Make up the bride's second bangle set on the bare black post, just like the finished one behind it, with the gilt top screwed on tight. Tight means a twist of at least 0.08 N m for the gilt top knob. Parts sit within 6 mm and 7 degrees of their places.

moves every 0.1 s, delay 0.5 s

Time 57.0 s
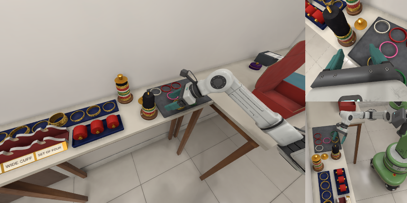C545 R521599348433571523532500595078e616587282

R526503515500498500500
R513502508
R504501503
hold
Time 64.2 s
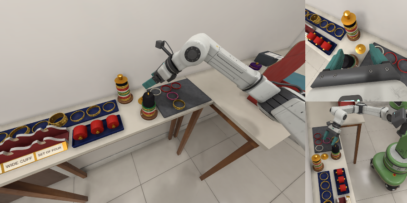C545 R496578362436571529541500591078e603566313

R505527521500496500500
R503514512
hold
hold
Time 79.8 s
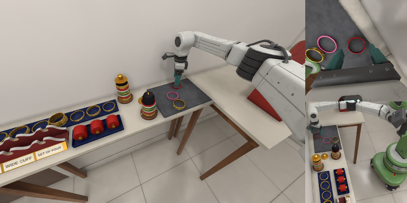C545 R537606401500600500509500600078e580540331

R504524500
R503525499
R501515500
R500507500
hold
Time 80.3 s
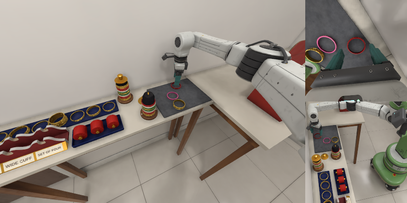C545 R537607401500600500509500600078e580540331

hold
R500499500500500500487
hold
hold
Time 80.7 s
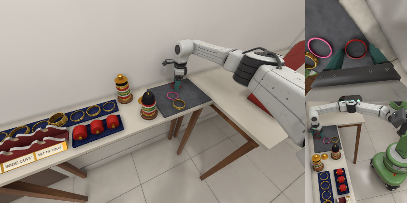C545 R538615401500600500509500600078e579545330

hold
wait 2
R500500500500500500496
hold
hold
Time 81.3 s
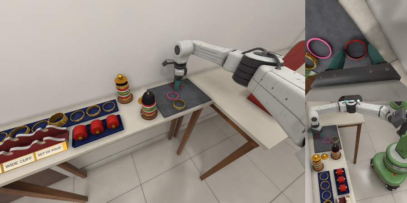C545 R538616401500600500509500600067e579545330

R500486499
R500471499
R500456499
R497451496
R490452486
R482460476
R474472467e510490497
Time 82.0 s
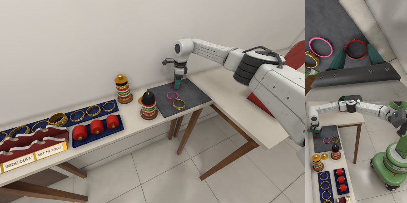C545 R538612401500600500509500600067e579544330

R470481461500500500500e509495497
R468487458e504497499
R467487458e501495500
R468488458e498496501
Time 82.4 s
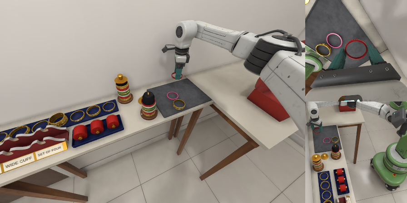C545 R535593397500600500509500600067e583534330

R468487458e493497503
R467489458
R466492457
R466495457
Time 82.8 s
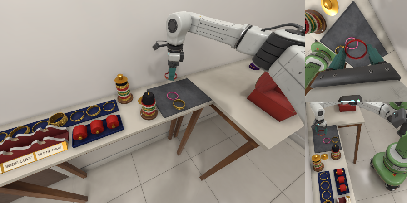C545 R524585383500600501509499600067e587530329

R468498459
R473501465
R479501473
R488501485
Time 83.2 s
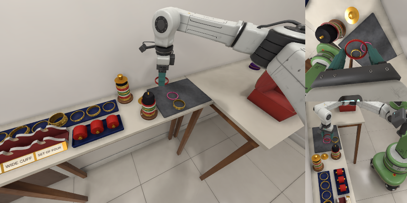C545 R509580363500600500509500600067e585529330

R496500495500500500500
hold
hold
hold
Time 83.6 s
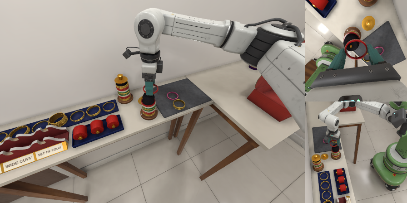C545 R496579347500600500509500600067e578528332

hold
hold
R500499501
hold
R500499500
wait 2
R501511500
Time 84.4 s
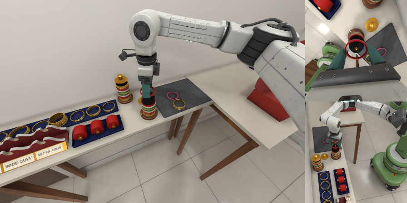C545 R494579345500600500509500600067e576528332

R501523500
R500531500
R500531500
R500522499
R500510500500500500511
R500503500
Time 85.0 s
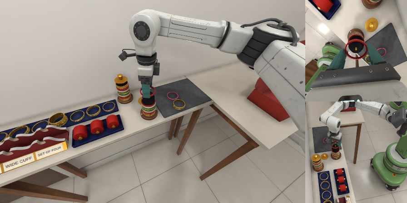C545 R494579345500600500509500600067e576529333

hold
hold
hold
hold
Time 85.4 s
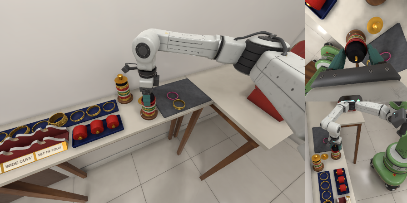C545 R494593345500600500509500600067e576535332

hold
hold
R514497498
R529495497
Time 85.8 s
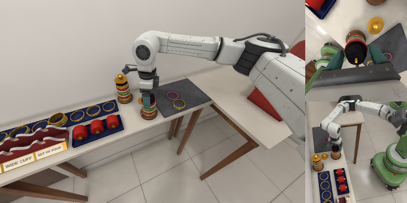C545 R494593345500600500509500600078e576536332

R543496500500503500500e541503487
R549502504500506500500
R550511511500510500500
R548519516500513500500
R545524520499516500500
R543524520500516500500
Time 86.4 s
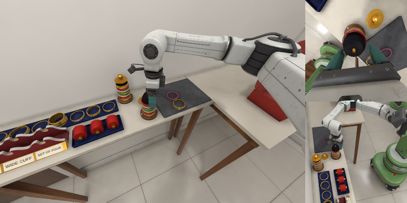C546 R503593343500600500510500599078e582536330

R536520517500513499500
R528515512500510499500
R515508507500506500500
hold
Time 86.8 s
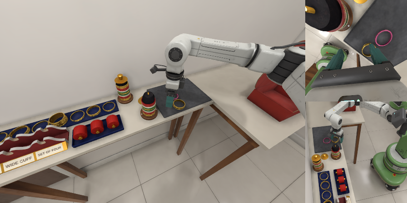C545 R523598349500600500526500597078e599539323

R500499500
R500499500
R500502501
R498513503
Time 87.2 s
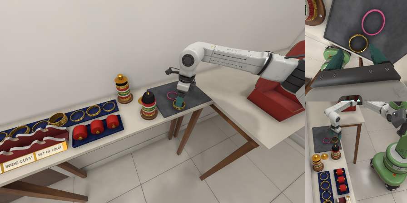C545 R537606356500600500543500591078e609543317

R496524504
R496523503
R498516502
R500507500
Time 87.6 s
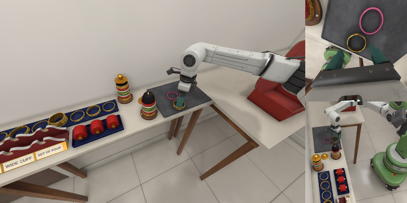C546 R538607355500600500544500590078e610544315

hold
hold
R500500500500500500485
hold
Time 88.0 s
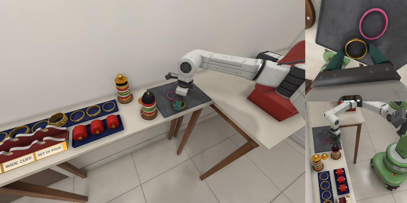C545 R536614357500600500543500590078e607547317

hold
R500499500
hold
hold
hold
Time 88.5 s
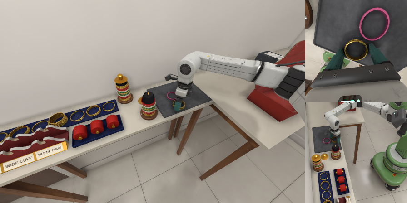C545 R536615358500600500543500590078e607548317

R500500500500500500496
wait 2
R500486500e501497500
R500471500
R499457499
R497451498
R489450496
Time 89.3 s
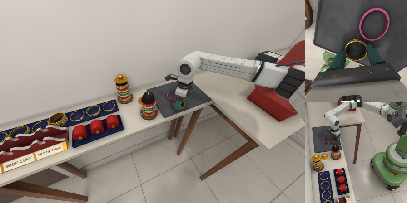C545 R536616358500600500543500590065e607548317

R480453493
R469460490
R461468487
R454478486
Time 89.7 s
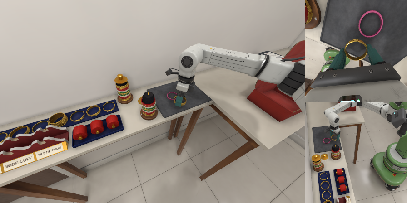C546 R536606357500600500544500590065e608544316

R452486485
R450493484
R451498485e459500515
R458500487e464504512
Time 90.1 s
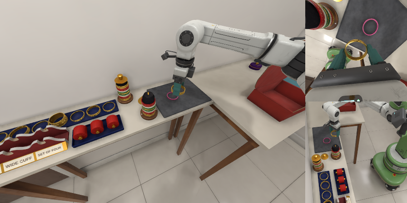C545 R528585355500600500543500590065e603532322

R469500490
R483500494
hold
hold
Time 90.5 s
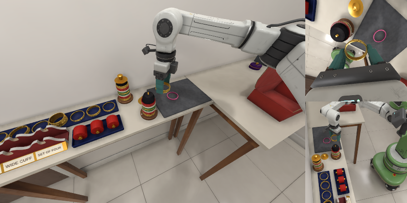C545 R508579349500600500543500590065e588527329

hold
R500510500501499500500
R500520501
R501526501
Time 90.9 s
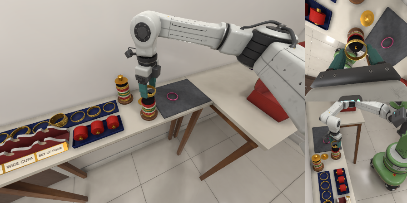C547 R496583343500600500543500590065e576532332

R501525500
R500518500
R500509500500500500513
R500503500
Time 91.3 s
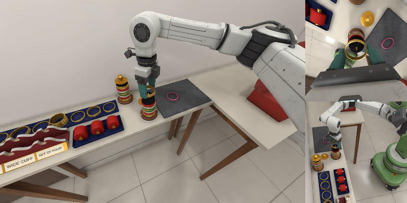C546 R493582343500600500545500589065e574532330

hold
hold
hold
hold
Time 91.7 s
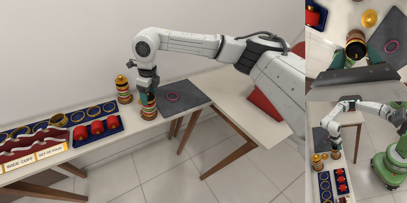C547 R496594344500600500542499591065e577537332

hold
R500500500
hold
hold
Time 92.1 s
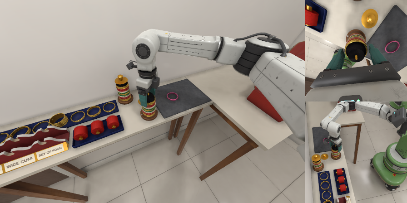C546 R494594343500600500544499590078e575538330

R500486500
R500473500500501500496
R498464504500504500500
R495465511500508500490
R493476517500513500500
R491491522500516500492
R491499524500518500500
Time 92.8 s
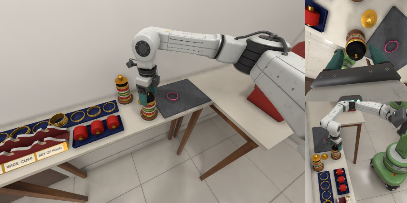C546 R494592344500600500544499590078e575537330

R491501524500518501494
R491503524500518501500
R491508524500518500496
R492521521501516500500
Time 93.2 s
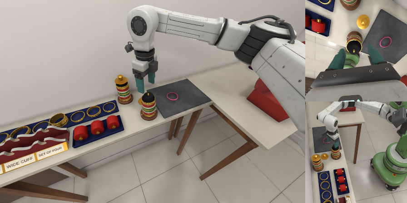C546 R491579349500600500557500582064e572529330

R494535517501513500500
R497545511500508500500
R498548506500504500500e495529499
R499542503501503500500
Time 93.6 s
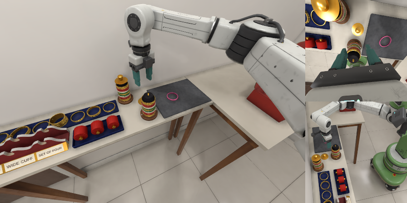C547 R489580360500600500575500566052e568529333

R499532502501502501497
R500517501
R500505500500500500500
R500499500
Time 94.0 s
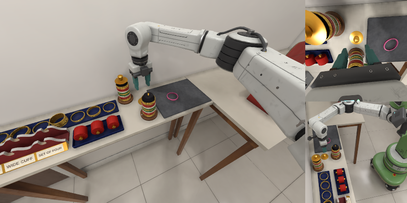C546 R486596366500600500586500551052e561535332

hold
hold
hold
R501507500
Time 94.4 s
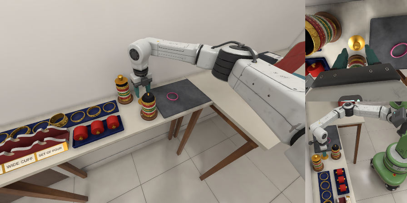C546 R485607366500600500587500549051e560543331

R501514500500500500495
R502520499
R502520500500500500493
R502518500
R500514500
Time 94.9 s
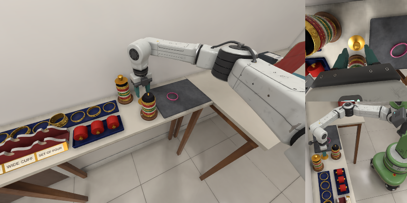C546 R485607367500600500587500549049e560543331

R500507500
hold
hold
R500500499500500500480
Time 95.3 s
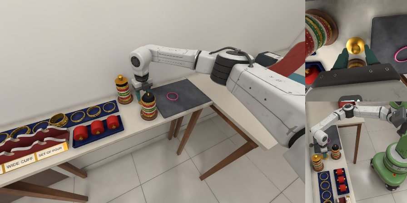C546 R486615367500600500587500549048e560547331

hold
hold
hold
hold
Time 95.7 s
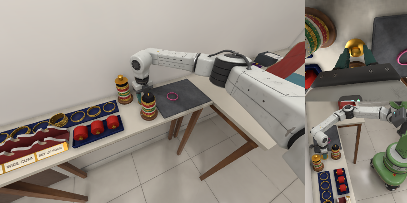C546 R486618366500600500587500549042e559549330

R500500500500500500494
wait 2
R500487500
R500472500
R500458499500498500500
R501452497500495500500
R502450494500490500500
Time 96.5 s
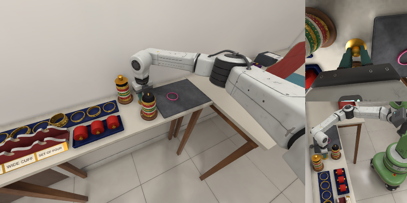C546 R486618366500600500587500549027e559549330

R503451491500486500500
R504455489500483500500
R504459488500482500500
R506470485499483500500
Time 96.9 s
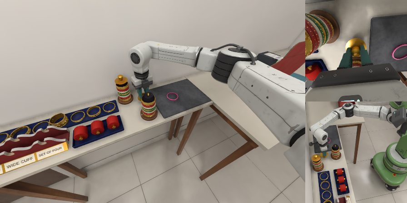C546 R486608366500600500586500550027e560544331

R506480482499484499500e508493499
R508491479500485499500
R508498477500485500500
R509503476500485500500
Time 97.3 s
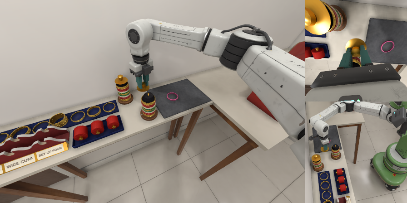C546 R487588363500600501576500566027e563532332

R509503476500486500500
R508503478499488500500
R506502483499490500500
R503501490
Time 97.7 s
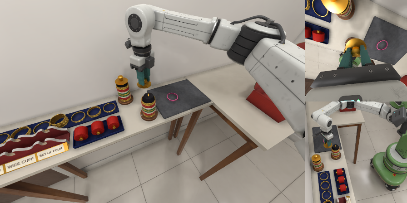C546 R489579356500600500558499582027e568529331

R501500496500498500500
hold
hold
R500500500500483500500
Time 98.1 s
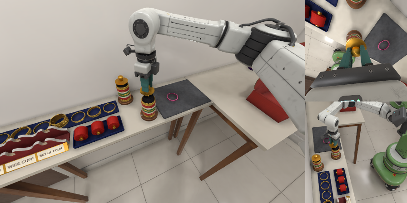C546 R493581346500600501540500592027e574530330

R500501500500465499500
R500502500500458499500
R500502500500458500500
R500501500500457500500
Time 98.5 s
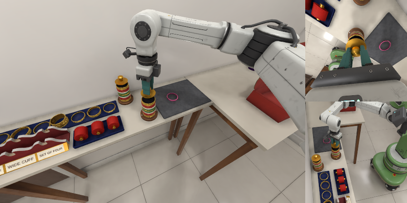C546 R494581343500600500535500594027e575531330

R501501500500457500500
R500502500500457500500
R500502500500457500500
R500502499500457499500
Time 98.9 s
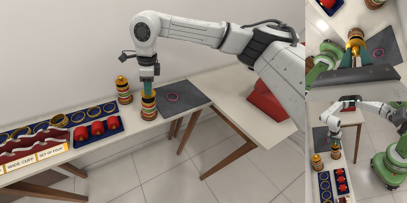C546 R494582343500600500503500600027e574531330

R500502499500457499500e500504501
R500502499499457500500
R500502499499457500500
R500502499500457500500
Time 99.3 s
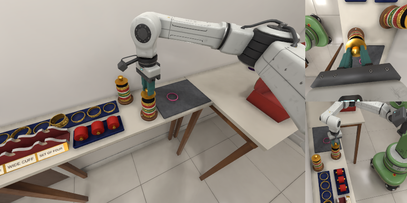C546 R494583343500600500438500578027e575531330

R500502499500457499500
R500502499500457499500
R500502499499457499500
R501502499499457500500
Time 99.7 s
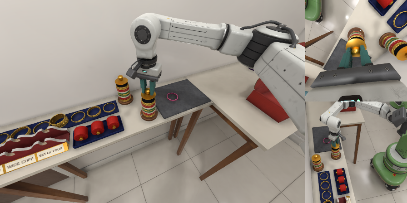C547 R496584344500600500403500524027e577532332

R501503499500460500500
R501503499500474500500
hold
R501502499
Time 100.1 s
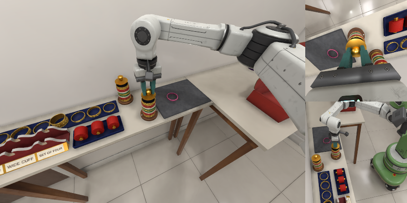C546 R494584343500600501406500465027e575531330

hold
R501502499500504499500
R501502499500522500500
R501502499500541500500
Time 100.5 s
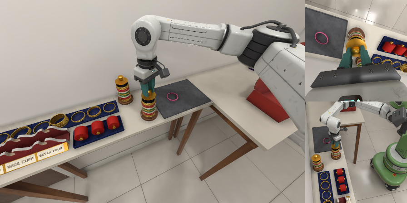C546 R494584344499600500437500422027e575531330

R501502499500552500500
R501502499499554500500
R501502499499554500500
R501502499500555500500
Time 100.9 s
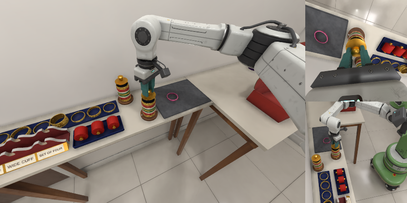C546 R494584344500600500437500423027e575531330

R500502499500555501500
R500502499500555501500
R500502499500554501500
R500502499500554501500
